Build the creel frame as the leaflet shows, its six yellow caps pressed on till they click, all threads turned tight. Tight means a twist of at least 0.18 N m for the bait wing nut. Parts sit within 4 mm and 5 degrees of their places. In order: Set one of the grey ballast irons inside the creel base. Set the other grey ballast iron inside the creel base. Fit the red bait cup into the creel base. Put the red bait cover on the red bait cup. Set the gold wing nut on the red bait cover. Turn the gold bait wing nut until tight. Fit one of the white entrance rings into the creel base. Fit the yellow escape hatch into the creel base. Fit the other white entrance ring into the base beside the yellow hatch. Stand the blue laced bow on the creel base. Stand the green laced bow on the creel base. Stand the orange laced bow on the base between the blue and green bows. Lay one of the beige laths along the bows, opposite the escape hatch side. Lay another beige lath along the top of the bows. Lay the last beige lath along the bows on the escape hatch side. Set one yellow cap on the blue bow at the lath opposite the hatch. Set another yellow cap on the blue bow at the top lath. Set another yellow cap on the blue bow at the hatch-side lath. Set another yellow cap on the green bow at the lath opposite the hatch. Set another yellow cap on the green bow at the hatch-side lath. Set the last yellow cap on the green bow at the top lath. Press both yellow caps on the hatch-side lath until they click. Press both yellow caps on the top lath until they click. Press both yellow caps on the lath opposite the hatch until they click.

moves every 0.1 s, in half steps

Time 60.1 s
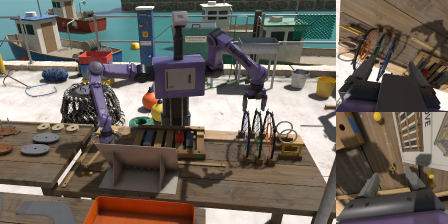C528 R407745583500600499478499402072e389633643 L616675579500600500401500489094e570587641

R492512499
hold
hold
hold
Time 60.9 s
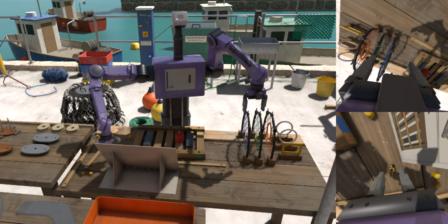C528 R406751582500600500469500405041e389637641 L616675579500600500401500489094e570587641

R500556500498512500500
R500550500
R500534500500502500500
hold
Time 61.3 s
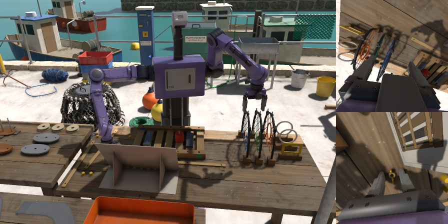C528 R406758582500600500465500406041e390641637 L616675579500600500401500489094e570587641

hold
hold
R500500500
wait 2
R500500500500500500460
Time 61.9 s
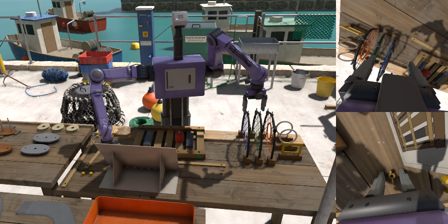C528 R406759582500600500465500406041e390642636 L616675579500600500401500489094e570587641

hold
hold
hold
R502480500
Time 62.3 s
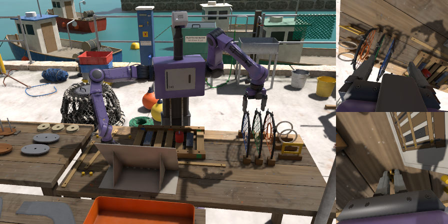C528 R406759582500600500465500406017e390642636 L616675579500600500401500489094e570587641

R506448501
R532424502500502500500
R572424508500504500500
R605434512500506500500
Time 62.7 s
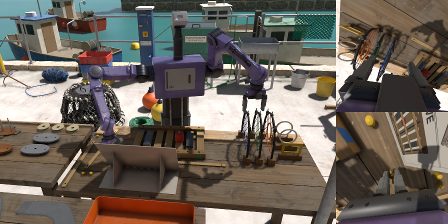C528 R413748583500600499464499407017e388639642 L616675579500600500401500489094e570587641

R625444512500508500500
R632448511500510498500
R633450513502508498500
R633452515500508498500
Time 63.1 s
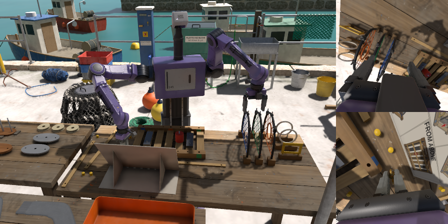C528 R434739585500600499460499409017e391633637 L616675579500600500401500489094e570587641

R633454517500508500500
R637460519500508498500
R638466524500508498500
R640474530500508498500
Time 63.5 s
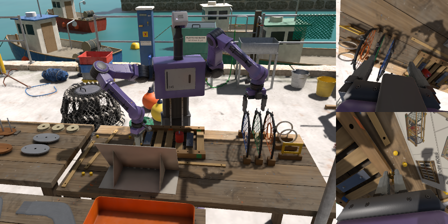C528 R456733588499600499455499410017e399627626 L616675579500600500401500489094e570587641

R637482535500510498500
R636490539500510498500
R636494541500508498500
R638498544500508498500
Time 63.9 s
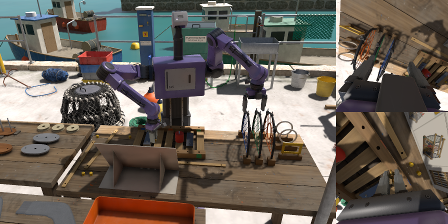C528 R478731594499600499451499413017e412625613 L616675579500600500401500489094e570587641

R638500544500508498500
R638500546500508498500
R637498550500508498500
R628494561500508498500
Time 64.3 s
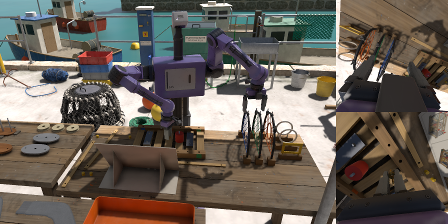C528 R497731601499600499447499415017e430626602 L616675579500600500401500489094e570587641

R612490579500510496500
R588482598500510496500
R562478614500510498500
R539488605
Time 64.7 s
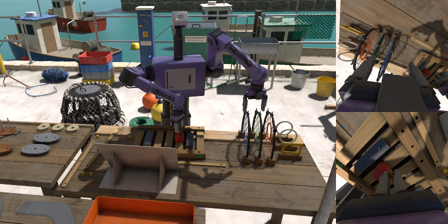C528 R514728618500600499442499418017e446627597 L616675579500600500401500489094e570587641

R521510581500504500500
R511524547
R505522523
hold
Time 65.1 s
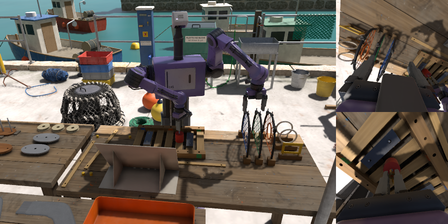C528 R516731626500600499441499419017e453630596 L616675579500600500401500489094e570587641

hold
hold
R500500500
hold
R498506500
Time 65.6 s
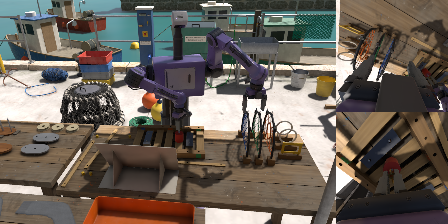C528 R516731626500600499441499419017e453630596 L616675579500600500401500489094e570587641

R498512500
R498524500502500500500
R500532500
R500530500
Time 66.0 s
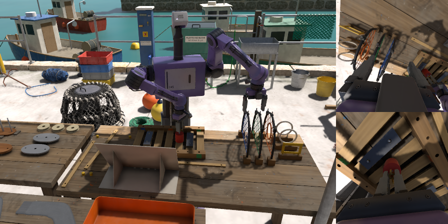C528 R516734626500600500441500419017e454632595 L616675579500600500401500489094e570587641

R500522502
R500512500
hold
hold
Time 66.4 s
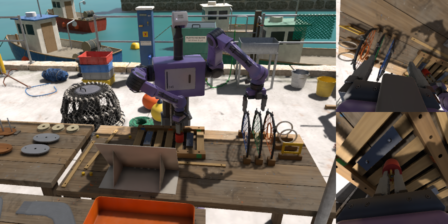C528 R516737626500600500441500419017e455634595 L616675579500600500401500489094e570587641

hold
R500504500500546498500
R500504500500592498500
R500504500500632498500
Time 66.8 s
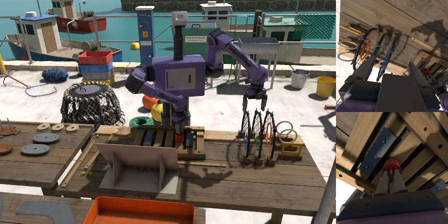C528 R516737626500600500421500439017e453636595 L616675579500600500401500489094e570587641

R500504500500644500500
R500504500500648500500e472550497
R500504500500648500500
R500504500500648500500
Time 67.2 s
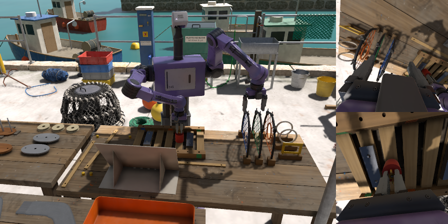C528 R516737626500600500401500516017e448643594 L616675579500600500401500489094e570587641

R500504500500648500500
R500504500500648500500
R502504500500640498500
R502504500500602498500
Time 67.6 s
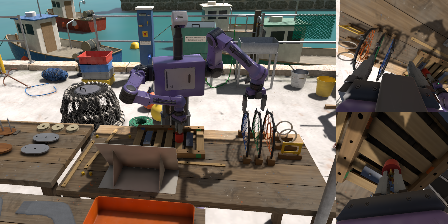C528 R515737626500600500443500582017e444653595 L616675579500600500401500489094e570587641

hold
R502504498500522500500
hold
hold
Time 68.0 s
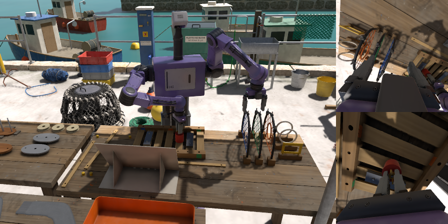C528 R515737626500600500457500590017e442656595 L616675579500600500401500489094e570587641

hold
R502504498500500498533
hold
hold
R500500500500500500500
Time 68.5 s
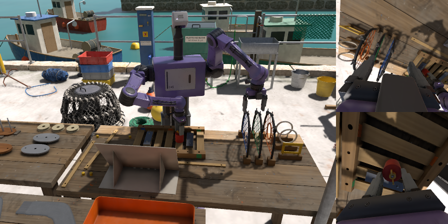C528 R516738626500600500457500590050e442656595 L616675579500600500401500489094e570587641

R498498502500476500500
R498498502500434500500
R500498500500394500500
R500500500500372502500
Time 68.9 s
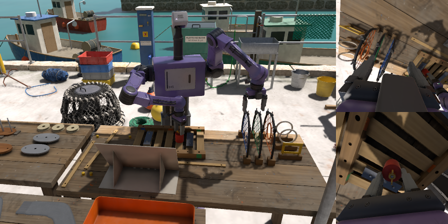C528 R515737626501600500434501575050e443653595 L616675579500600500401500489094e570587641

R500500500500364502500e531440493
R500500500500362500500
R500498500500360500500
R500500500500360500500
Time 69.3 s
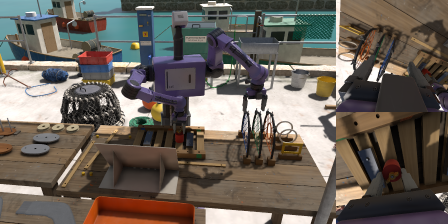C528 R516737626500600500400500507050e448644594 L616675579500600500401500489094e570587641

R500500500500360500500
R500500500500362500500
R500500500500362500500
R500500500500362500500
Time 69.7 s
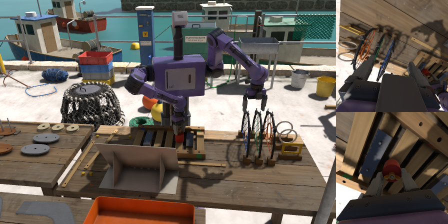C528 R516737626500600500425500434050e453636594 L616675579500600500401500489094e570587641

R500500500500360500500
R500498500500360500500
R500498500500360500500
R500500500500360500500
